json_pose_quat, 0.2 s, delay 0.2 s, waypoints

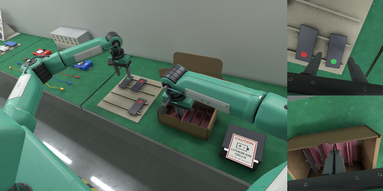R 566 -8 879, 16 1 -99, -11 99 -1, 3. L 655 401 870, -1 -1 -100, -22 98 -1, 61. Base. Camera 159 -241 1449, 50 52 -69, 60 -78 -16
{"right": {"position": [0.566, -0.008, 0.879], "rotation": [0.080, -0.054, 0.995, -0.001], "gripper": 0.003}, "left": {"position": [0.655, 0.401, 0.870], "rotation": [0.003, 0.112, -0.994, 0.003], "gripper": 0.061}, "base": [0.000, 0.000, 0.000]}

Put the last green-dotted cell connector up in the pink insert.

{"right": {"position": [0.565, -0.008, 0.880]}, "left": {"position": [0.658, 0.403, 0.869], "rotation": [0.001, 0.112, -0.994, 0.001]}}
